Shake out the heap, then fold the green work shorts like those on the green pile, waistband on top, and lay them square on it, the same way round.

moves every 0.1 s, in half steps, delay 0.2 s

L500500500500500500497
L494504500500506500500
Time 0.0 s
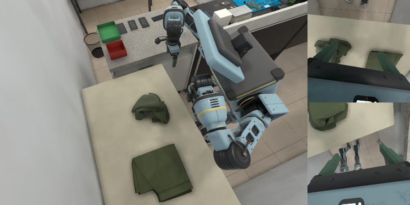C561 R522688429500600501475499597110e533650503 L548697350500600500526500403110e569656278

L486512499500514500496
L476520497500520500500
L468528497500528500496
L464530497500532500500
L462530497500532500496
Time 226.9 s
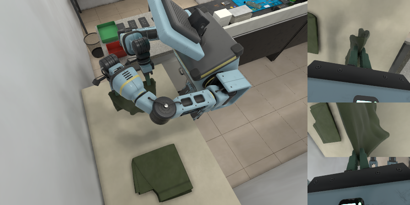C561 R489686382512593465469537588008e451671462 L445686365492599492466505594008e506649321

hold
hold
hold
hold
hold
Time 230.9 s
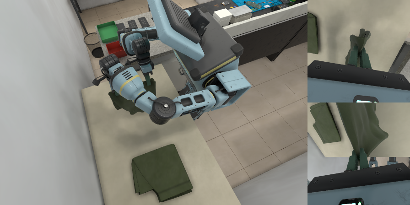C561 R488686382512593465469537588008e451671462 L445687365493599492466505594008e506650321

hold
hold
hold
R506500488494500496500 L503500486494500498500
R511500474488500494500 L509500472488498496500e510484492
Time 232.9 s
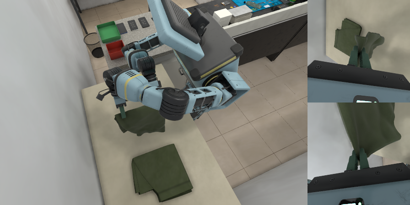C561 R502686346526564428478577560008e457688446 L458686329511583446466554577008e516629318

R502498496
hold
hold
hold
R500500502
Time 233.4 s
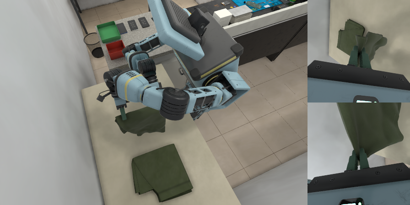C561 R503686344527562426479579558008e458690445 L459687327512582443467557575008e516628318

hold
hold
hold
B500501500
B500505500
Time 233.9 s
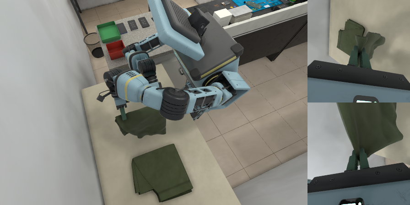C561 R502687344527562426479579558008e458690445 L459687327512582443467557575008e516628318

L500500498 B500509500
B500514500
B500519500
B500523500
B500526500
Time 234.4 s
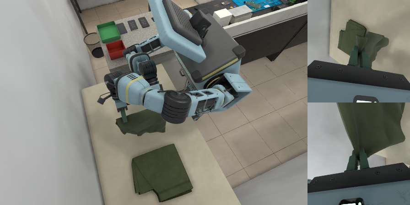C561 R504686340527561426479579558008e459690442 L460687323512581443467557575008e517628315

B500529499
B500532499
B499534500
B499536500
B500537500
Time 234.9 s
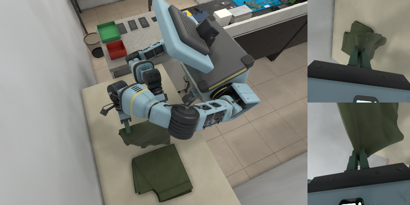C561 R509686327527561426479579558008e465690428 L465687310512582443467557575008e523628301

B500536500
B500536500
B500535499
B500534499
B500532500
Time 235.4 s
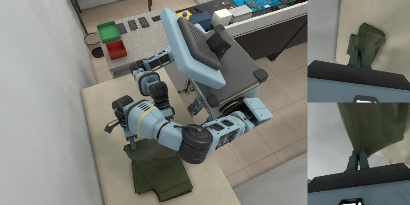C561 R517687307527562426479579558008e472690410 L474687289512582443467557575008e530628282

B500528500
B499525500
B499522500
B500518500
B500513500
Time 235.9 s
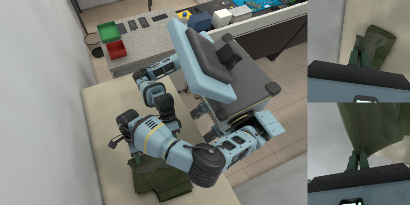C561 R523687292527562426479579558008e479690394 L480687275512582443467557575008e536628267

B500508500
B500504500
hold
hold
hold
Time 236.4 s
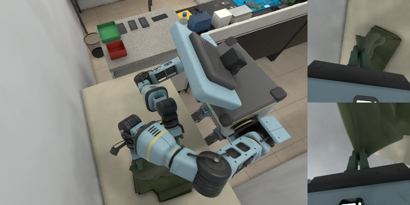C561 R525687287527562426479579558008e481690388 L482687270512582443467557575008e539628261

hold
R500500500
hold
hold
hold
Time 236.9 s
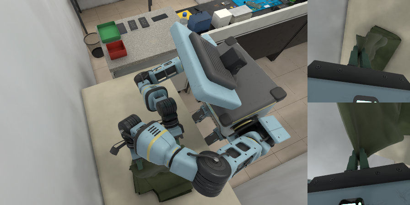C561 R525687287527562426479579558008e481690388 L482687270512582443467557575008e539628261

hold
hold
hold
hold
hold
